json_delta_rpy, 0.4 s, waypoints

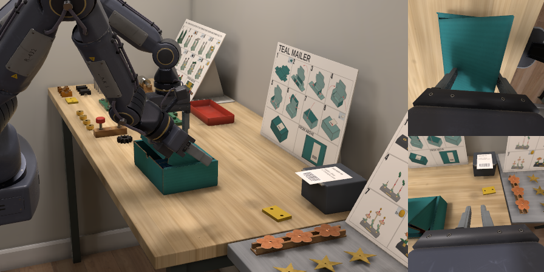R 513 -263 148, 77 0 -64, 0 -100 0, 22. L 529 -1 112, 0 0 -100, -100 0 0, 87. Base. Camera -15 -1427 640, 39 86 -33, 91 -41 0

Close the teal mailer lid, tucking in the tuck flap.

{"right": {"position": {"x": 0.5, "y": 1.2, "z": -0.3}}, "left": {"position": {"x": -4.7, "y": 0.4, "z": -15.9}, "rotation": {"roll": -0.1, "pitch": -9.2, "yaw": 0.1}, "grip": 0.78}, "base": {"forward": -0.1, "left": -0.2, "turn_left": 0.0}}
